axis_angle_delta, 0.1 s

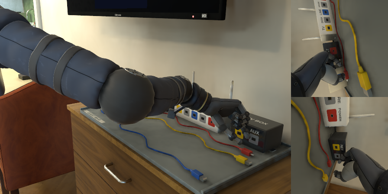R 628 -471 913, 11 -74 -66, 99 7 9, 15, tips 15 26 124, 15 67 125, 6 44 75, -10 40 67, -21 39 59. L 683 22 887, 60 49 -64, -61 80 4, 14, tips 15 -26 124, 16 -68 125, 7 -43 74, -10 -40 66, -21 -39 60. Base. Camera -27 -876 1247, 59 75 -29, 79 -61 0

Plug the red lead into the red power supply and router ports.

right position: 0.0 -0.1 0.0; gripper: 1.5; thumb: 0.0 0.0 0.0; index: 0.0 0.0 0.0; middle: 0.0 0.0 0.0; ring: 0.0 0.1 -0.1; little: -0.1 0.0 0.0
left position: 0.0 -0.1 -0.9; rotation: -0.58 0.62 0.54 0.1; gripper: 1.5; thumb: 0.0 0.0 0.0; index: 0.0 0.0 0.0; middle: 0.0 0.0 0.0; ring: 0.0 0.0 -0.1; little: 0.0 0.0 0.0
base: 0.0 0.0 0.0
